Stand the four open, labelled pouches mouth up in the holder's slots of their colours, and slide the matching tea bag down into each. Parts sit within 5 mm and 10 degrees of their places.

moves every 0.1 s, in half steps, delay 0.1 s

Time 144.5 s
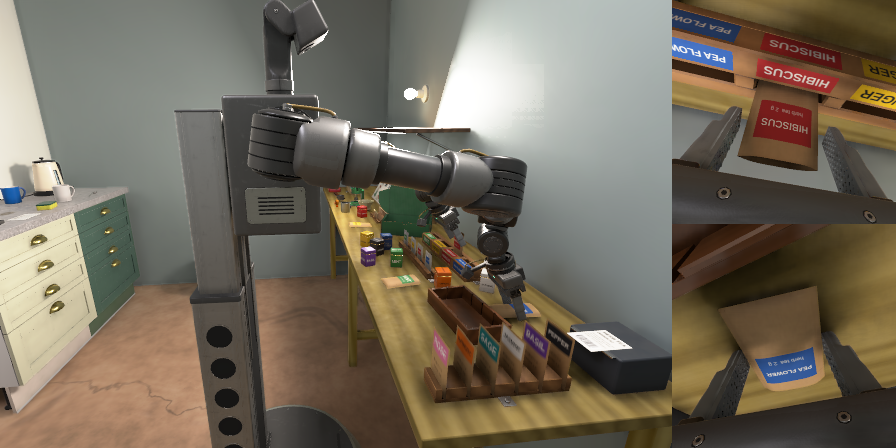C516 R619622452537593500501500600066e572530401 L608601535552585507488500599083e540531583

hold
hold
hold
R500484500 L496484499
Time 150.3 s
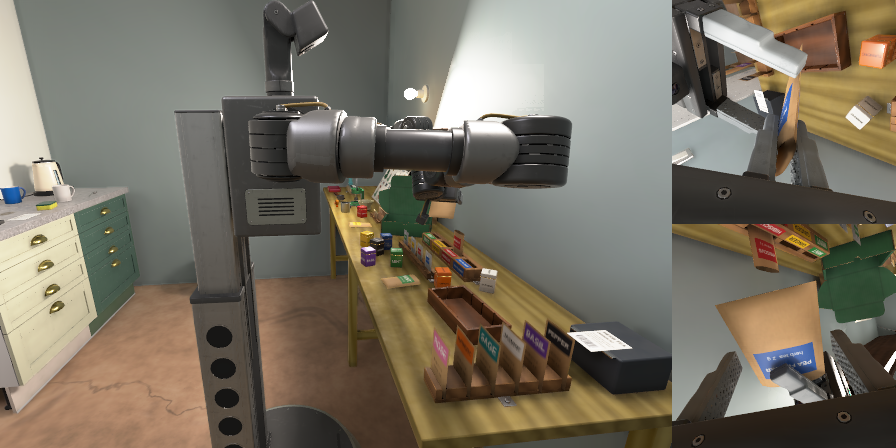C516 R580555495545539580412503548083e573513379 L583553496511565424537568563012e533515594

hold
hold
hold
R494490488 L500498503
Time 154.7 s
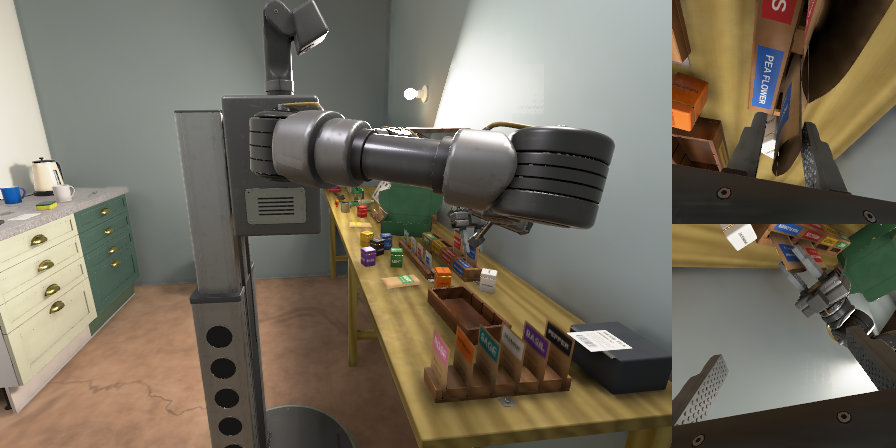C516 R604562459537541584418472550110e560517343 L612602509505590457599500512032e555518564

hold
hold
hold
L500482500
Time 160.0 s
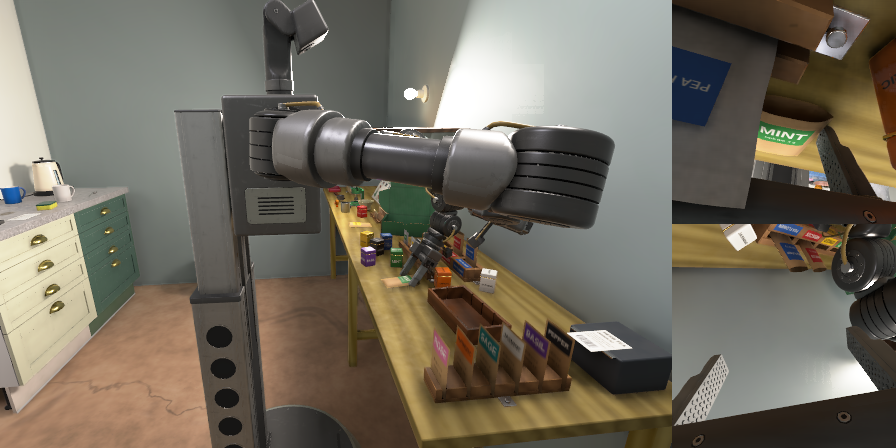C516 R604562459537541584418472550110e560517343 L556621498447584489519499402064e562521542

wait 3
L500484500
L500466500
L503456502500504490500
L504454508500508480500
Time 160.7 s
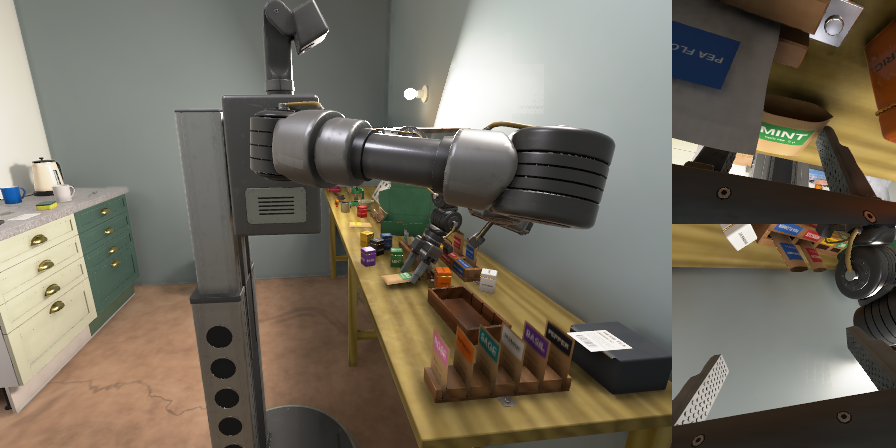C516 R604562460537541584418471550110e560517343 L556617498447584489519499402064e562519543

L511444519500512470500
L515436529501514463500
L518426542500516460500
L520422553499514459500
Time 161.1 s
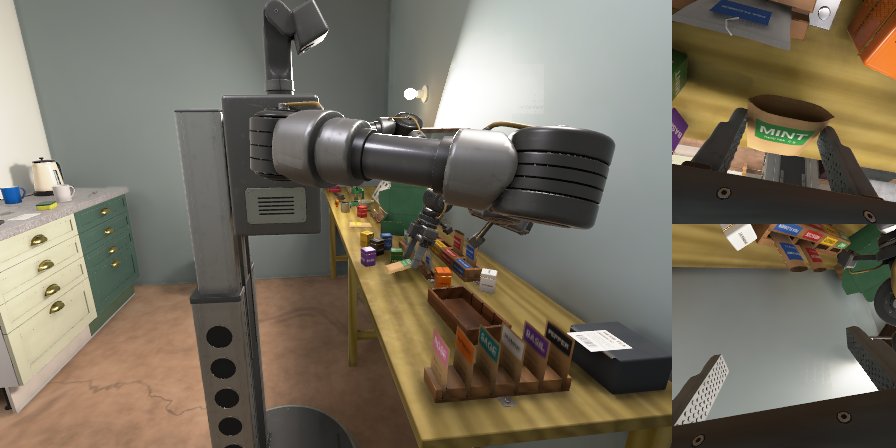C516 R604562459537541584418471550110e560517343 L559606502466594494510497401064e560507551

L524418564498514460500
L523422568498512460500e449422582
L515450547
L505482519500502490500
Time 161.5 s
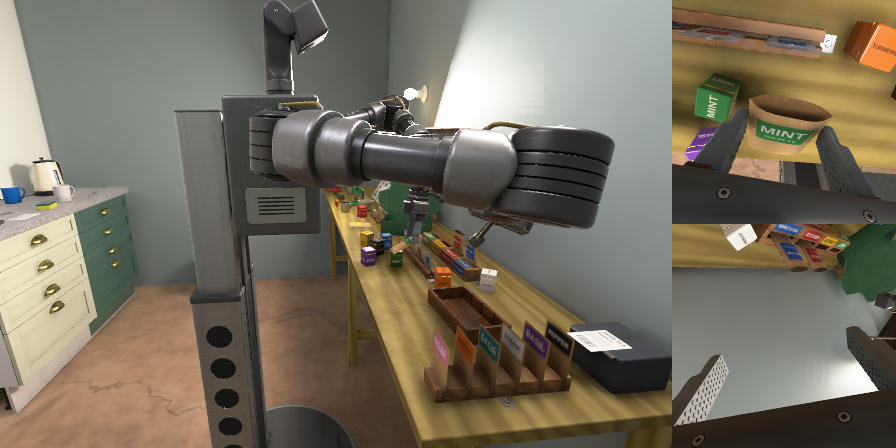C516 R604562460537541584418472550110e560517343 L563591515492600495500495400063e552492566

hold
hold
hold
hold
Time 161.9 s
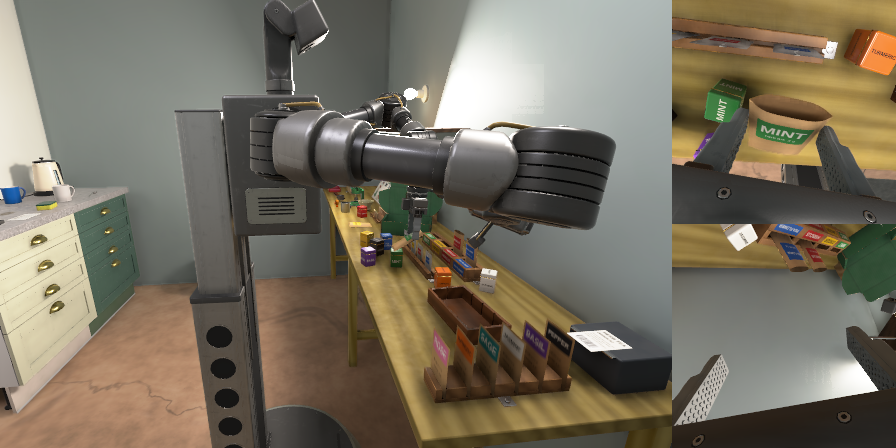C516 R604562459537541584418471550110e560517343 L563590515493600495500495400063e550489569

L502488514499502494500
L506476528499504489500
L514460551497506478500
L522450573496506469500
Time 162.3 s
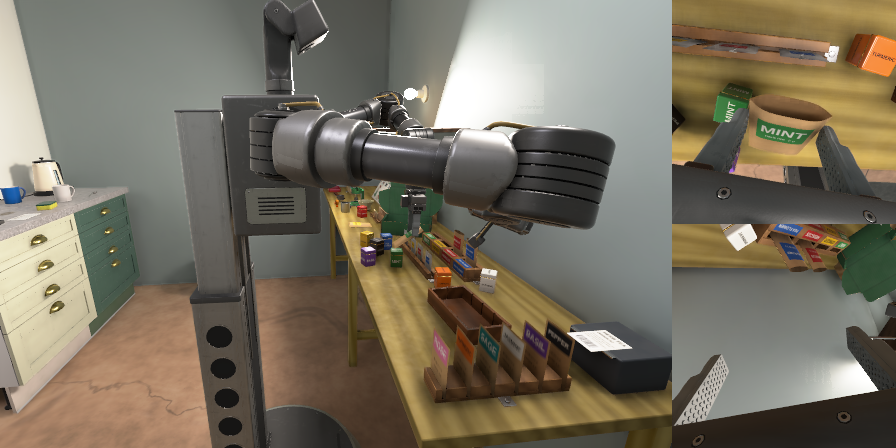C516 R604562459537541584418471550110e560517343 L564588518497600495498495400063e548488571

L529446593496506462500
L534450604498504460500
L540460612497502458500e388510606
L548472612497500458500e383526600
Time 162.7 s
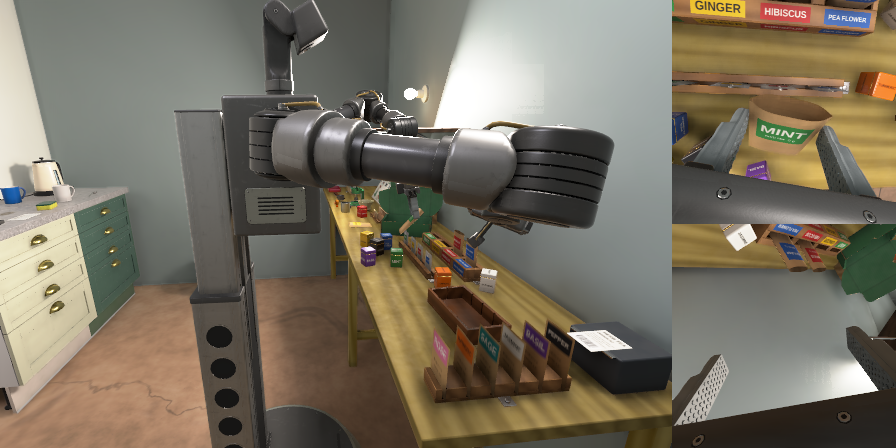C516 R604562460537541584418472550110e560517343 L569578535520598492493494400063e532484590

L555486613497500458500
L562496610498498460500
L567508607498494460500e409578559
L573518602499490462500e427574542
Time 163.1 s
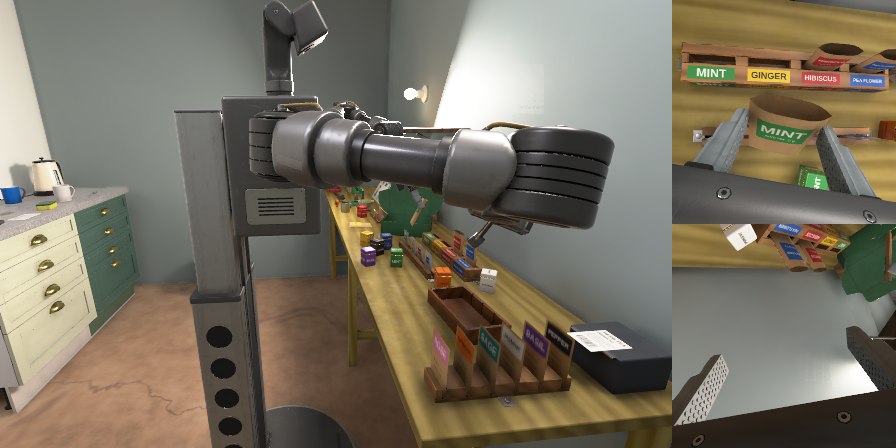C516 R604562460537541584418472550110e560517343 L581575559549587491491494401063e509493608

L579530598502486461500
L583538589502484461500
L578546572504482462500
L567550557505482464500
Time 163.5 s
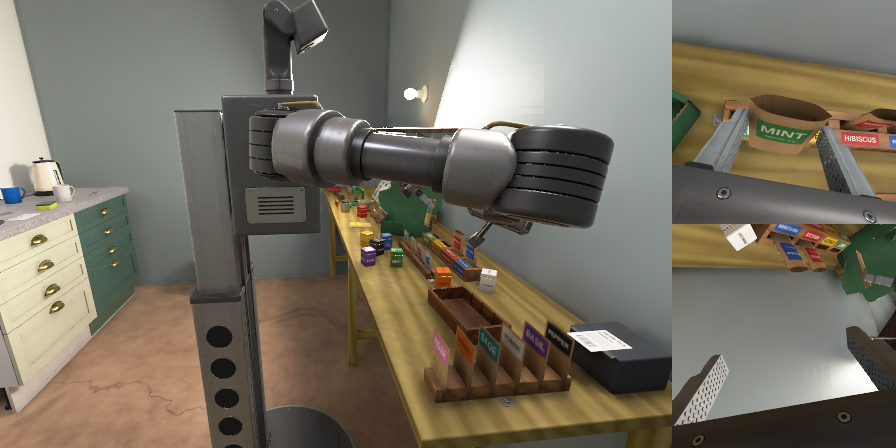C516 R604562460537541584418472550110e560517343 L593580576567574496498496400063e499505613

L544546534505484471500
L525536517503486480500
L510522503501492488500
L504510495502496494500
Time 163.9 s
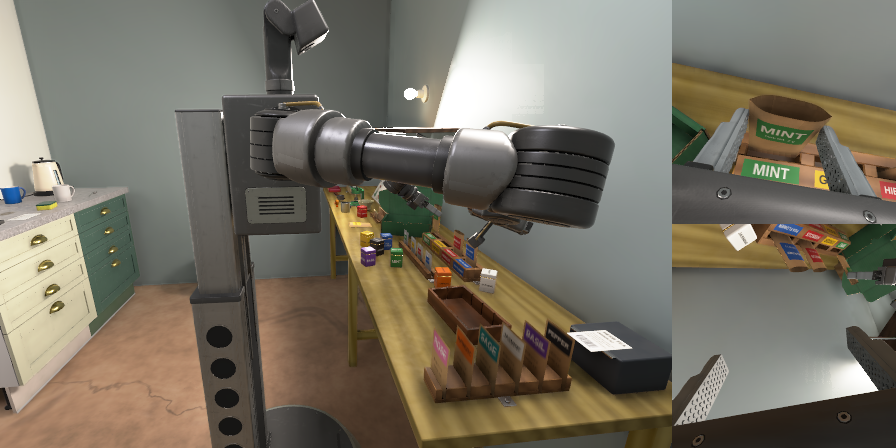C516 R604562460537541584418472550110e560517343 L603588586580559507509500400063e501514613

hold
hold
hold
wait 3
L501500498
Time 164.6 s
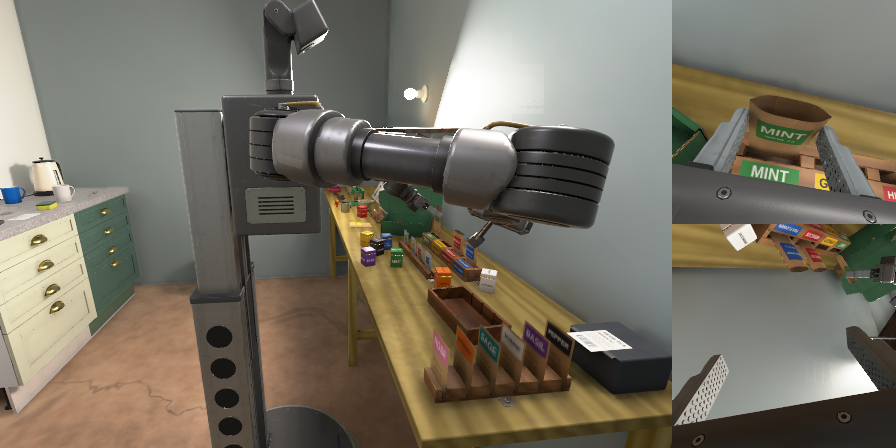C516 R604562460537541584418472550110e560517343 L603590585582557509511500401063e502515612

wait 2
L500498500
hold
L500500500
L498512499
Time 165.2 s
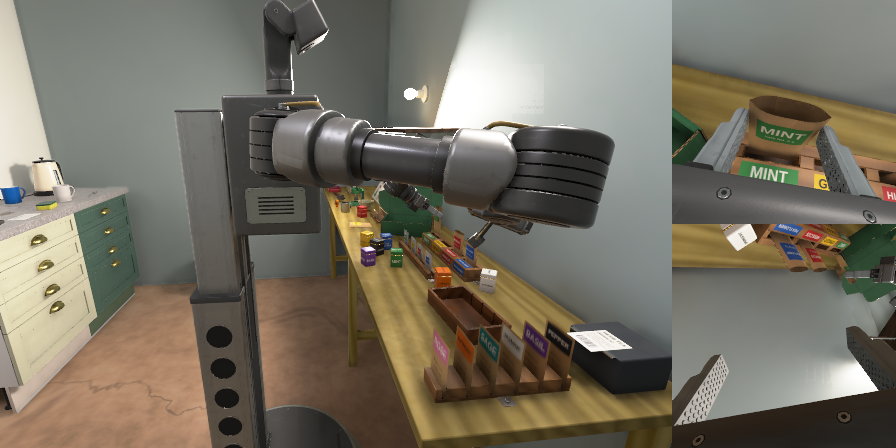C516 R604562460537541584418472550110e560517343 L604589585582557509511500401063e503515612

L497524498499500502500
L495536496
L498542496
L500540497
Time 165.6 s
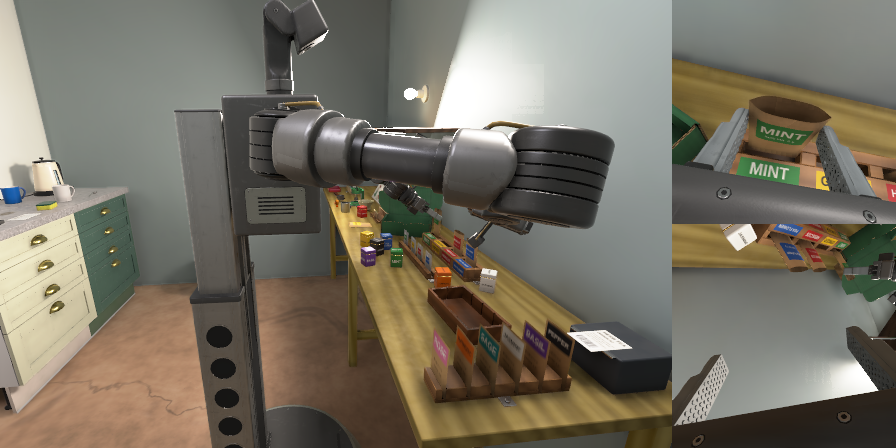C516 R604562460537541584418472550110e560517343 L603593585581558509511500401063e504517612

L500532497
L498520499
L498508499500500500519
hold
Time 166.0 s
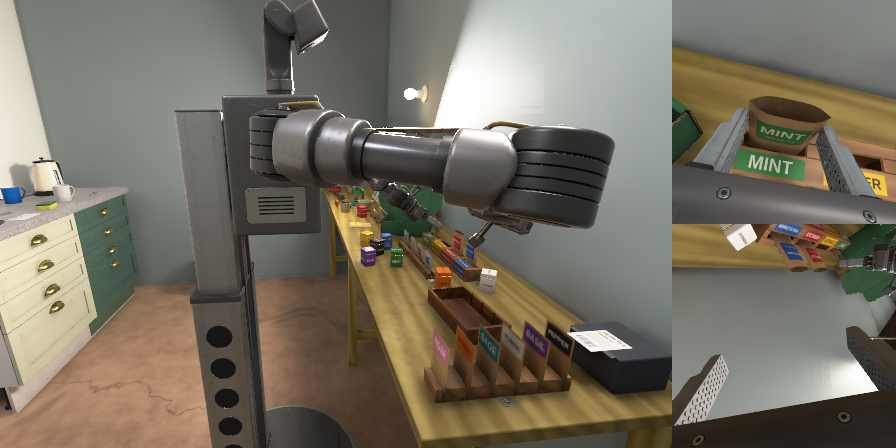C516 R604562460537541584418472550110e560517343 L603600584581558509511500401063e506520610

hold
hold
hold
hold
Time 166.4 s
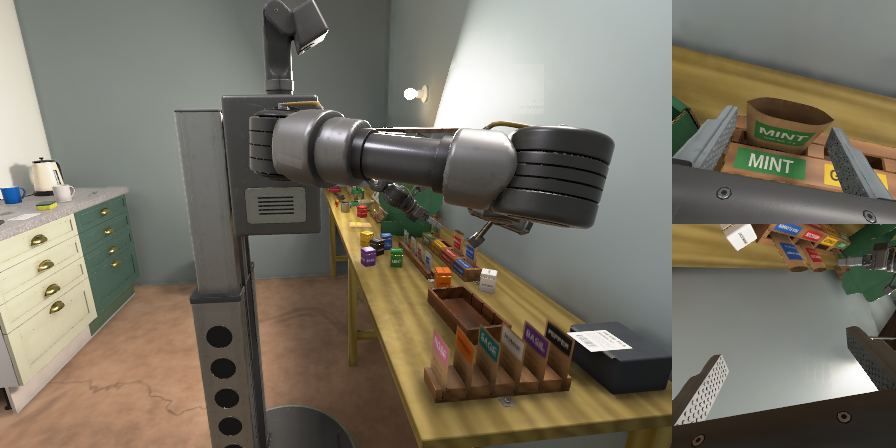C516 R604562460537541584418472550110e560517343 L603600584581558509511500401082e506520610

hold
hold
hold
L493484500
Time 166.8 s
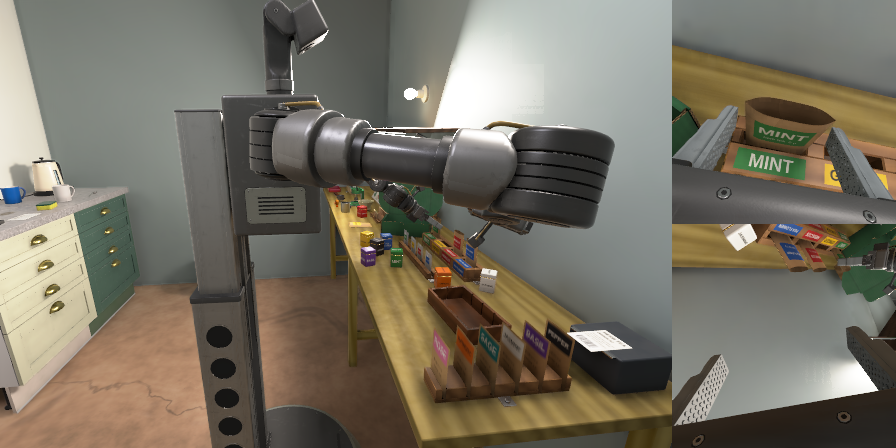C516 R604562460537541584418472550110e560517343 L603600584581558509511500401082e506520610

L481468498
L470446497
L459434501500500497500
L437444523496500489500
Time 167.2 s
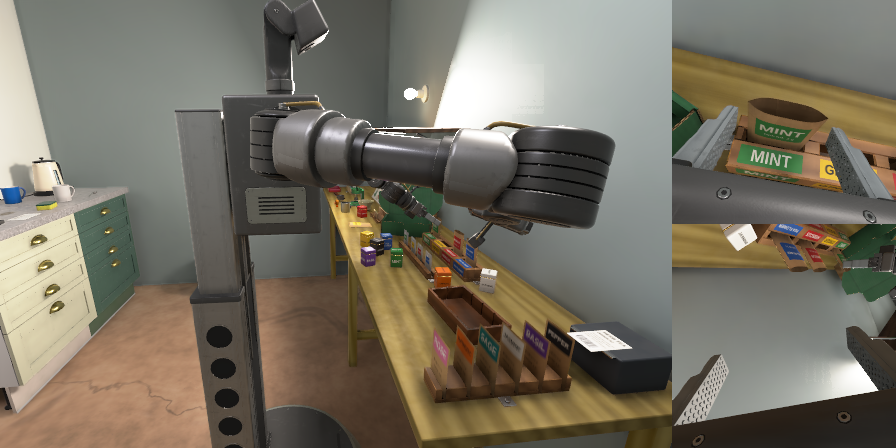C516 R604562460537541584418471550110e560517343 L600595584581558509511500401082e502518612

L418468551493498482500
L410494575493496482500
L414512585494498485500
L418522591496500489500
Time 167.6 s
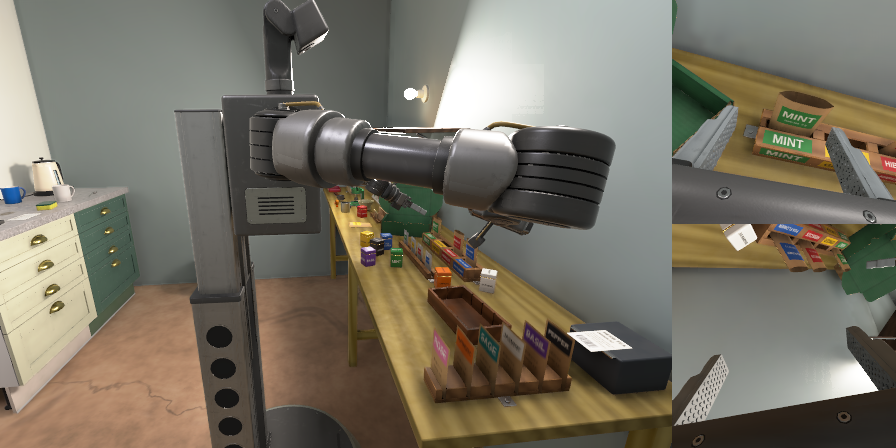C516 R604562459537541584418471550110e560517343 L586587591586551508512496401082e482516617

L422522592497500490500
L421522593498498493500
L421520596498500493500
L421518596
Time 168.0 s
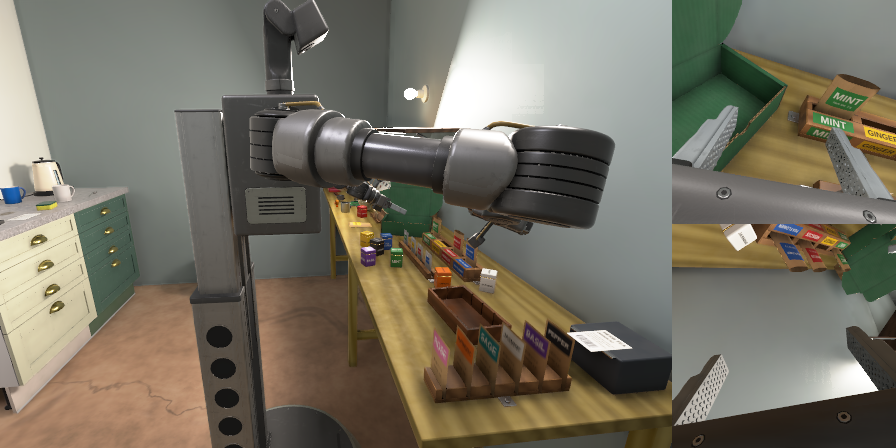C516 R604562459537541584418471550110e560517343 L570592609589545507512492401082e466515618

L421518596500500497500
L421512593
L418510591
L416508589e487490500
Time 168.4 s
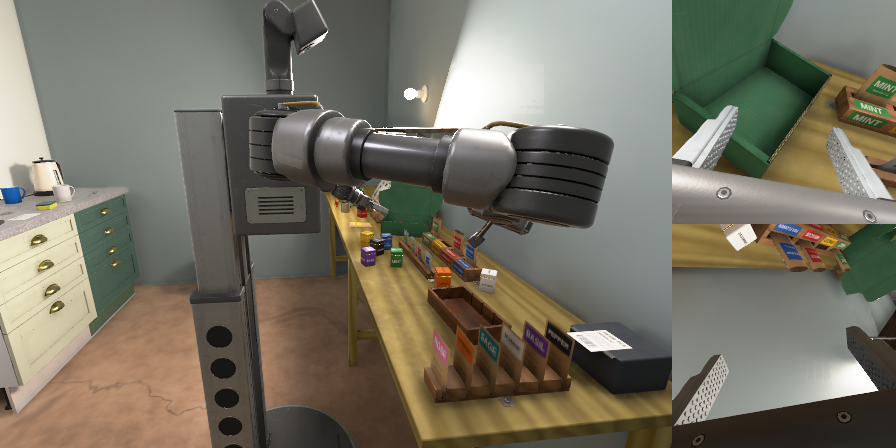C516 R604562460537541584418472550110e560517343 L554595628590544507512491401082e457512617

L413510587502502501500e499494502
L411512583504504505500e510498503
L408518581505502506500e519508505
L408528573507502510500e530524503
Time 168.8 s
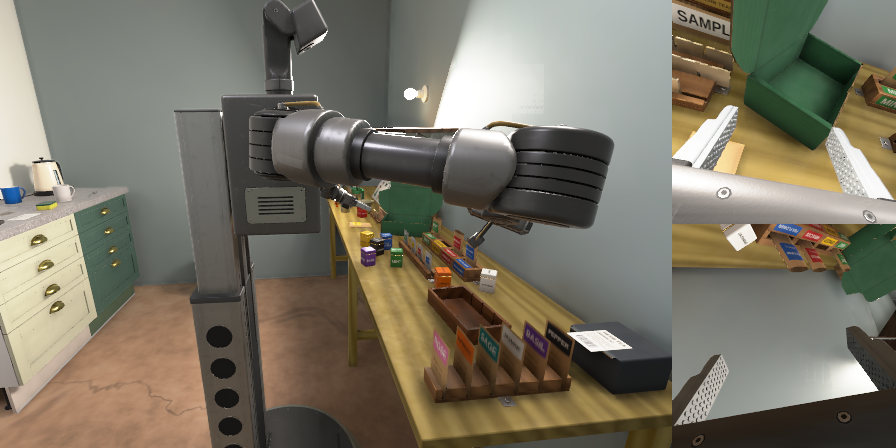C516 R604562460537541584418472550110e560517343 L536597645589545506510492401082e456511617

L417540562507504513500
L444548543506506515500
L473552525506504515500e525546497
L493540512504502511500e510530497
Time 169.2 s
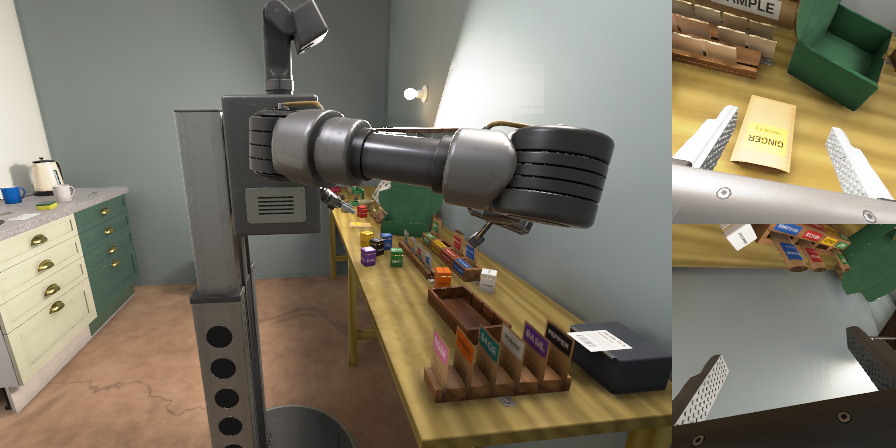C516 R604562460537541584418472550110e560517343 L520604657585552505508497400082e462518617

L498520506504500505500
L499504502
hold
hold
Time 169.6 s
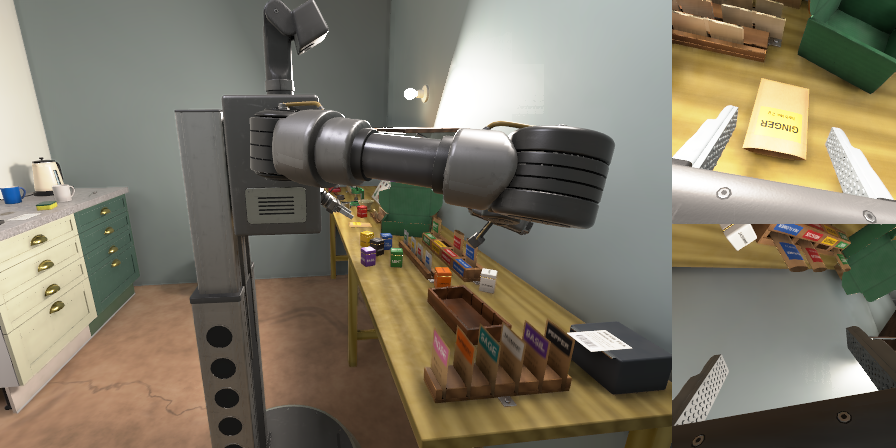C516 R604562460537541584418472550110e560517343 L519609659583556505507500400082e464522617

hold
hold
L506508499
L513520500
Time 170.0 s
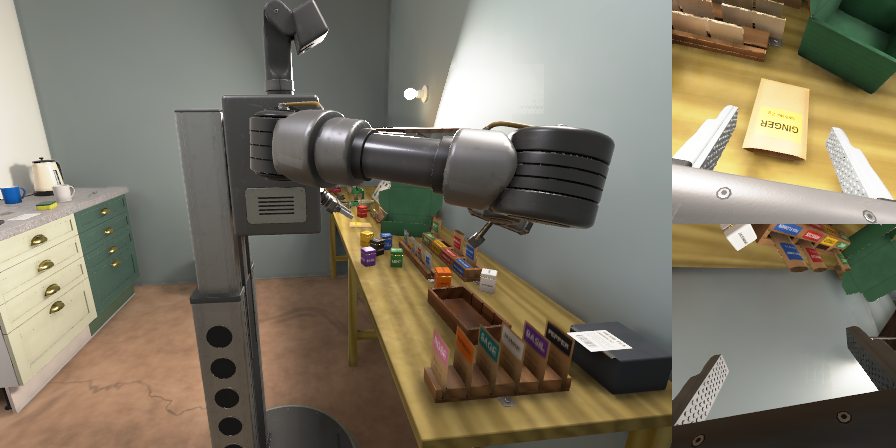C516 R604562460537541584418472550110e560517343 L519609658583556506507500400082e464522617

L520538500
L526548502
L524546501
L520538500
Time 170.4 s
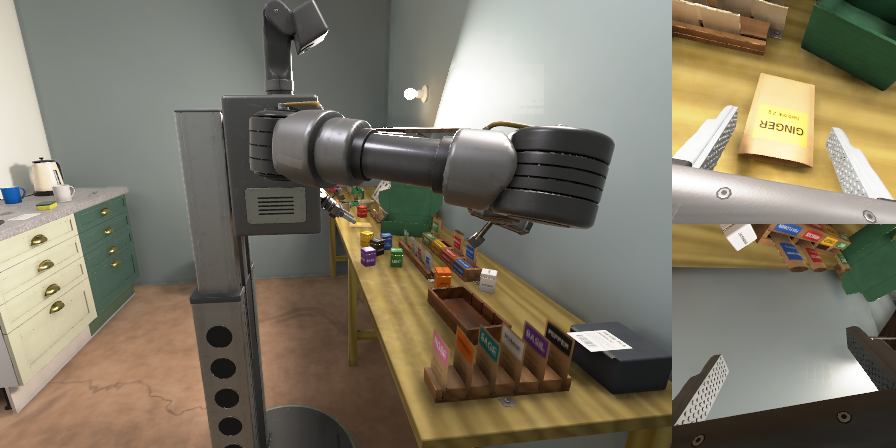C516 R604562460537541584418472550110e560517343 L524617659583556506507500400082e467529616

L513522500
L506510499502500501500
L502502501
hold
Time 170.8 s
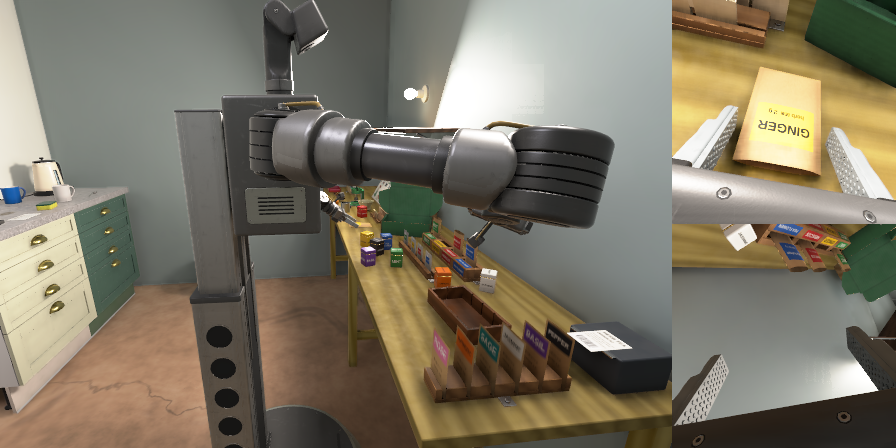C516 R604562460537541584418472550110e560517343 L526621659583556506507500400082e469536614

hold
L500500500500500500482
hold
hold
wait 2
